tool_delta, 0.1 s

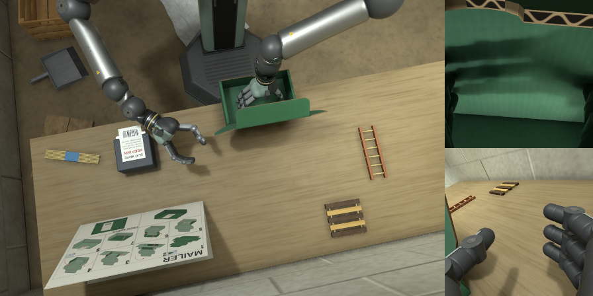R -81 1018 196, 83 14 -54, -56 24 -79, 50, tips 0 -35 145, 23 33 147, 0 33 146, -23 33 147. L 141 1131 393, 1 98 -20, 99 3 16, 126, tips 0 78 144, 23 -77 145, 0 -74 147, -23 -74 147. Base. Camera 2009, 0 98 20, 100 0 0

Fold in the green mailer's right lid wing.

R493504504494497510499t500500500i500500500m500499500r500501500 L503502509500500500493t500493503i500511504m500500500r500500500 B500500500
